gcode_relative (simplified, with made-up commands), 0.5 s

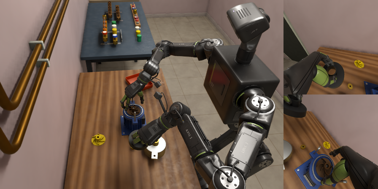R 470 -119 942, 0 0 -100, 94 35 0, 85, tips 15 -3 125, 24 96 127, 6 98 125, -10 40 66, -21 39 59. L 471 138 1003, 28 -41 -87, -82 -57 0, 31, tips 15 -23 124, 24 -67 125, 6 -70 125, -10 -43 56, -22 -42 51. Base. Camera 552 734 1772, -11 -74 -66, -99 13 2

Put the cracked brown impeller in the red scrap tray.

T1 G91 G1 X-1.0 Y-0.3 Z-26.7 A0.0 B0.0 C0.0 S80.4
T1 M100 (thumb) 0.2 3.5 0.0
T1 M100 (index) -0.5 4.9 -0.4
T1 M100 (middle) -0.1 -8.8 0.0
T2 G91 G1 X0.0 Y0.0 Z0.0 A0.0 B0.0 C0.0 S15.7
